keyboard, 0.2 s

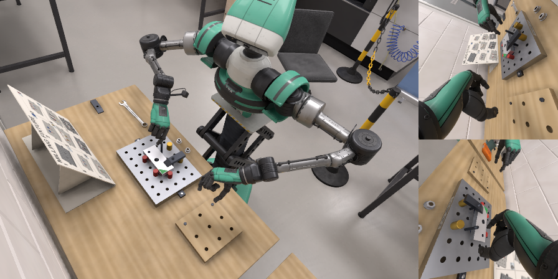R -91 856 738, -31 93 -18, 35 -6 -93, 32, tips 15 14 124, 15 79 125, 6 44 73, -10 40 65, -21 39 57. L 116 820 476, -42 82 -39, 86 22 -46, 32, tips 15 -14 124, 15 -79 125, 6 -44 74, -10 -40 66, -21 -39 60. Base. Camera 970, 11 75 65, 99 -14 0

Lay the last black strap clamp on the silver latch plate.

R> a34 f5 w27 e8 l1 little 0 0 1 L> x1
